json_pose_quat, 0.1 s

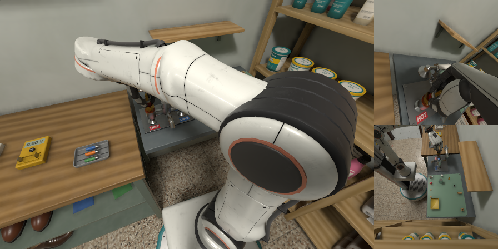R 547 143 998, 5 -5 -100, 72 -69 7, 13, tips 22 45 176, 33 80 178, 9 80 177, -14 59 80, -31 59 72. Base. Head -17 49. Camera 15 134 1416, 63 -20 -75, -30 -96 0
{"arm": {"position": [0.547, 0.143, 0.998], "rotation": [0.034, 0.920, 0.390, 0.013], "gripper": 0.013, "thumb": [0.022, 0.045, 0.176], "index": [0.033, 0.080, 0.178], "middle": [0.009, 0.080, 0.177], "ring": [-0.014, 0.059, 0.080], "little": [-0.031, 0.059, 0.072]}, "base": [0.000, 0.000, 0.000], "head": [-0.300, 0.849]}

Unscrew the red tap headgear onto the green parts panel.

{"arm": {"rotation": [0.034, 0.920, 0.391, 0.012], "gripper": 0.001, "thumb": [0.023, 0.054, 0.174], "index": [0.033, 0.075, 0.176], "middle": [0.009, 0.075, 0.175], "ring": [-0.015, 0.061, 0.079], "little": [-0.030, 0.059, 0.072]}}
